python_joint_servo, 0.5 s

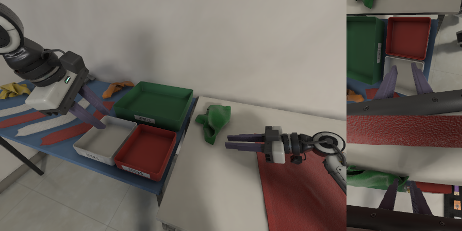R joints 9 43 -2 100 -86 67 -56, 506 -222 863, 42 78 -47, -88 48 1, 31. L joints 123 58 -105 115 102 -76 -38, 465 212 1022, 30 -18 -94, -95 4 -31, 38. Torso joints 315. Base. Head 0 40. Camera 155 0 1294, 77 0 -64, 0 -100 0
right.servo_j([0.160, 0.750, -0.029, 1.752, -1.492, 1.174, -0.978])
right.gripper.move(0.031)
left.servo_j([2.144, 1.016, -1.836, 2.009, 1.788, -1.325, -0.662])
left.gripper.move(0.038)
torso.move(0.315)
base.move(0.000, 0.000, 0.000)
head.move(0.001, 0.699)

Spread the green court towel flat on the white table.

right.servo_j([0.064, 0.689, -0.056, 1.872, -1.657, 0.996, -0.845])
right.gripper.move(0.028)
